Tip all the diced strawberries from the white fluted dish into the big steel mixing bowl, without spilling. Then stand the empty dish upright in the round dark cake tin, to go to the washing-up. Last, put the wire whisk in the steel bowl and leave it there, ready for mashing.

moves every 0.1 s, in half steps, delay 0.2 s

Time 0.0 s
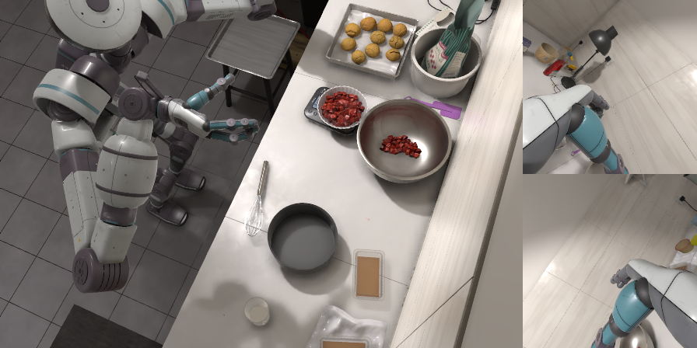C564 R461762421592499539539503408119t521486652i530630654m506630655e363826339 L528781537561510422424484438119t521513652i530370654m506370654e461877606

hold
Rt500503501i500497501m500496500
R503502501t500507501i500493501m500493500
Rt500510501i500490501m500490500
Rt500511500i500490500m500489500
Rt500510500i500490500m500489500
Rt500510500i500490500m500489500
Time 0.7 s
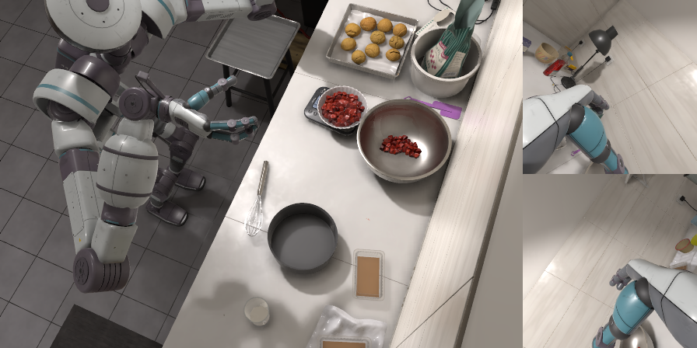C564 R461762421592499539539503408105t522495653i530620655m506622654e363827340 L528781537561511422424484438119t521513652i530370654m506370654e461877606

Rt500511500i500490500m500489500
Rt500511500i500490500m500489500
Rt500511500i500489500m500489500
Rt500511500i500489500m500489500
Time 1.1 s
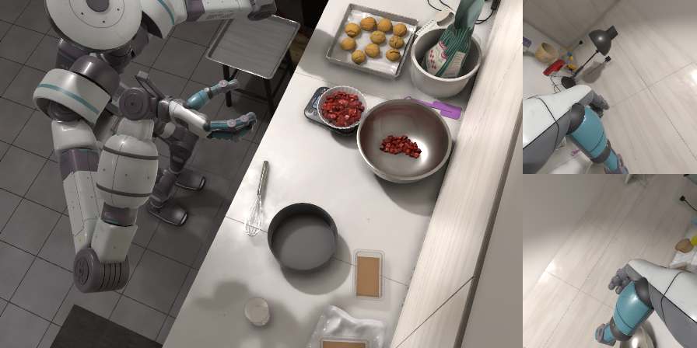C564 R461762421592499539539503408075t521510653i530606655m506606654e363827340 L528781537561510422424484438119t521513652i530370654m506370654e461877606

R501502502t500510500i500489500m500489500
R504506509503496501500t500509500i500489500m500489500
R511512519506492504500t500509500i500489500m500489500e504498500
R516518532511486506500t500509500i500494500m500495500e504496498
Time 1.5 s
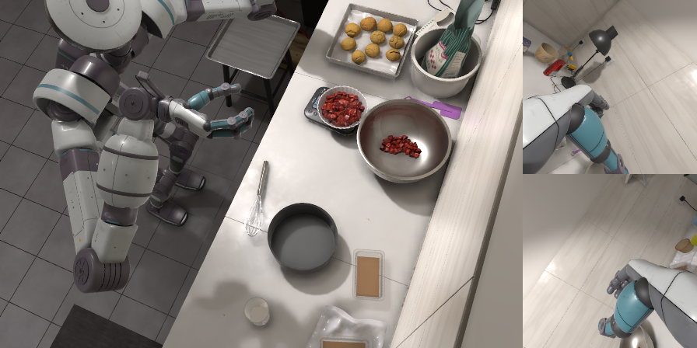C564 R461763421592499539539503408052t521521653i530594655m506593655e363827340 L528781537561510422424484438119t521513652i530370654m506370654e461877606

R521524543517480508500t500509500i500494500m500495500e507498501
R525534557522474510500t500503499i500494499m500497499e511500504
R527542567526470515500t500499500i500498500m500499500e510498502
R527550580532468518500t500501500m500498500e517498503
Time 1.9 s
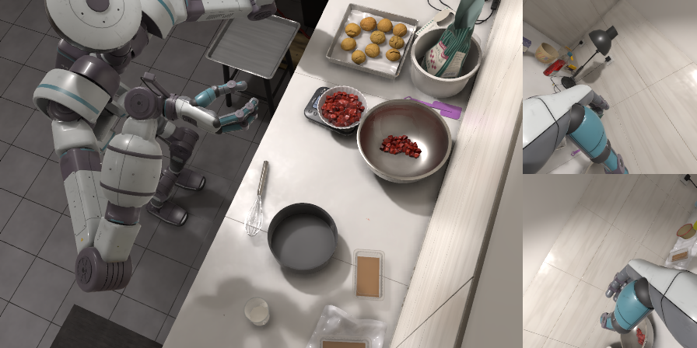C564 R464767429587499549548513413032t521532653i530584655m506585655e365826340 L528781537562510422424484438119t521513652i530370654m506370654e461877606

R525554590538464522500t500507499i500496499m500498500e520498506
R520560598546462525500t500499500i500500499m499500500e518496505
R515562603553460531500t500500501i500501500m500501500e518496507
R509564608559460539500t500499501m500500501e523496507
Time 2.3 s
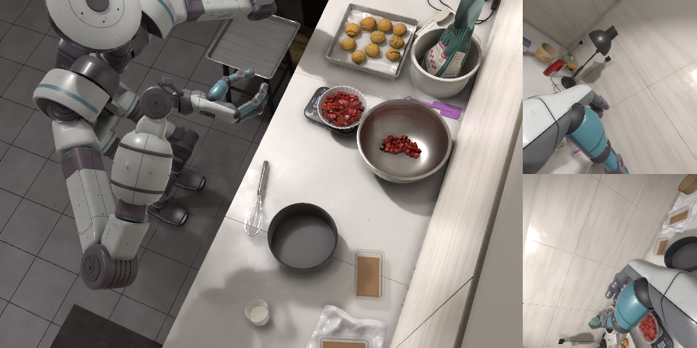C564 R469776446574496567563539433026t522535653i530580654m506582654e369826341 L528781537562511422424484438119t521513652i530370654m506370654e461877606

R502564608564460546500m500499500e524494509
R495562607567462553500m500499500e524492509
R492560604573466560500e523490507
R489554599576470567500e526488510
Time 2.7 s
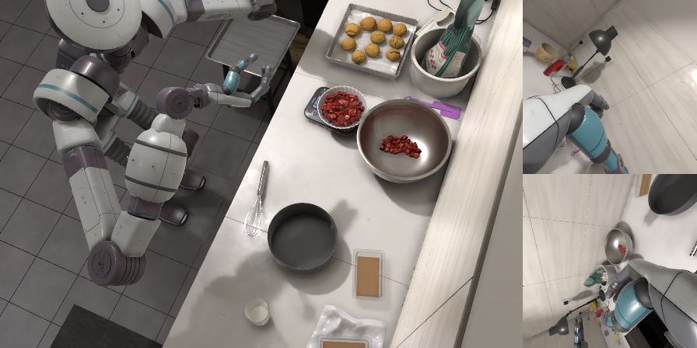C564 R470788468558482580560576474029t521533654i530583655m506583655e374826343 L528781537562511422424484438119t521513652i530370654m506370654e461877606

R490550590579474574500e527488512
R493544582580478581500e529490511
R499540571579484585500e530490513
R507536560579490590500e530488513
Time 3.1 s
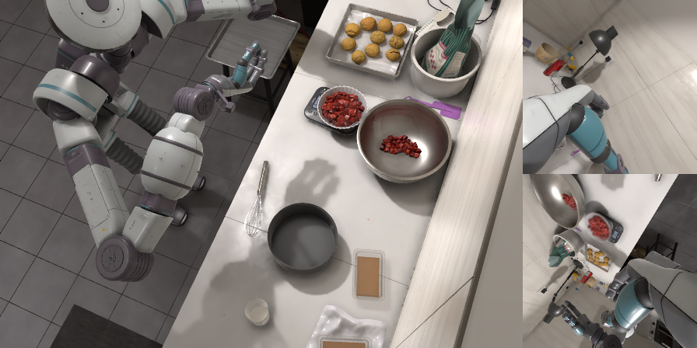C564 R468798487555465576518594531029t522534654i530583655m506582655e379825345 L528781537562511422424484438119t521513652i530370654m506370654e461877606

R516536550578494592500e530488513
R526538539577498595500e531492515
R535542528576502597500e531498517
R543544518576508597500e532502518
